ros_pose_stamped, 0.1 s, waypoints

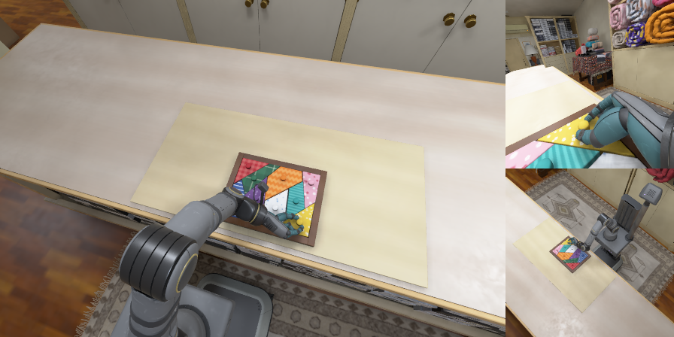R 426 -222 935, 52 -63 -58, -77 -64 0, 9, tips 13 25 105, 13 55 106, 6 38 53. Base. Camera 214 -198 1642, 44 20 -88, 29 -96 -7
pose: {position: {x: 0.4262, y: -0.2223, z: 0.9354}, orientation: {x: 0.804, y: -0.376, z: 0.416, w: 0.198}}
gripper: {position: 0.0086}
thumb: {thumb_x: 0.0135, thumb_y: 0.0250, thumb_z: 0.1046}
index: {index_x: 0.0131, index_y: 0.0548, index_z: 0.1056}
middle: {middle_x: 0.0057, middle_y: 0.0376, middle_z: 0.0525}
base: {forward: 0.0000, left: 0.0000, turn_left: 0.000}

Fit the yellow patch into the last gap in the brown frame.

pose: {position: {x: 0.4215, y: -0.2228, z: 0.9606}, orientation: {x: 0.804, y: -0.376, z: 0.416, w: 0.198}}
gripper: {position: 0.0240}
thumb: {thumb_x: 0.0134, thumb_y: 0.0122, thumb_z: 0.1046}
index: {index_x: 0.0130, index_y: 0.0671, index_z: 0.1055}
middle: {middle_x: 0.0057, middle_y: 0.0371, middle_z: 0.0570}
base: {forward: 0.0000, left: 0.0005, turn_left: 0.000}
